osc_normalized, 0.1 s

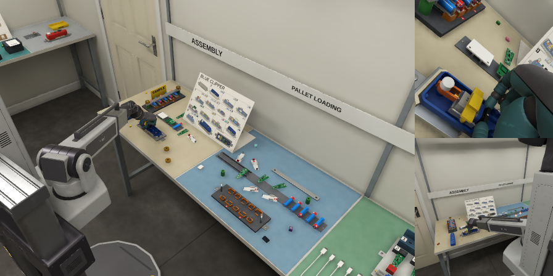R 677 215 840, 2 0 -100, 98 -20 2, 3, tips 17 31 104, 18 65 105, 7 33 70, -8 29 64, -17 31 56. Base. Camera -373 -975 2065, 61 45 -65, 59 -81 -1

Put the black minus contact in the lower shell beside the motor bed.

[0.000, 0.000, 0.000, 0.000, 0.000, 0.000, 0.91, 0.000, -0.006, 0.000, 0.000, 0.007, 0.000, 0.000, 0.000, 0.000, 0.000, 0.000, 0.000, 0.000, 0.000, 0.000, 0.000, 0.000, 0.000]
